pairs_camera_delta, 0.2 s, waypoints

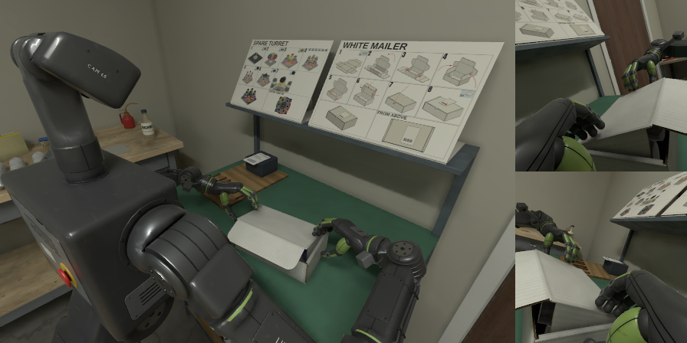R 179 201 712, -52 52 67, -23 -85 48, 43, tips 15 18 125, 21 76 125, 4 75 125, -12 76 122, -28 78 109. L -43 134 843, 52 85 5, -84 51 17, 62, tips 15 -8 124, 21 -87 126, 4 -83 126, -13 -86 122, -27 -88 109. Base. Camera 1501, -1 -88 -48

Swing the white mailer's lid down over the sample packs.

R: position x=+8 y=-22 z=-14 rotation rx=-6.9 ry=+2.6 rz=+4.8 grip=-1 thumb thumb_x=+0 thumb_y=+0 thumb_z=+0 index index_x=+0 index_y=+0 index_z=+0 middle middle_x=+0 middle_y=-2 middle_z=+0 ring ring_x=+0 ring_y=+0 ring_z=+0 little little_x=+0 little_y=+0 little_z=+0 | L: position x=-6 y=-28 z=-7 rotation rx=-5.4 ry=-7.6 rz=+1.5 grip=+34 thumb thumb_x=+0 thumb_y=+16 thumb_z=+0 index index_x=+0 index_y=-14 index_z=+0 middle middle_x=+0 middle_y=-22 middle_z=-1 ring ring_x=+0 ring_y=-15 ring_z=+0 little little_x=+0 little_y=-12 little_z=-5 | base forward=+0 left=+0 turn_left=+0.0
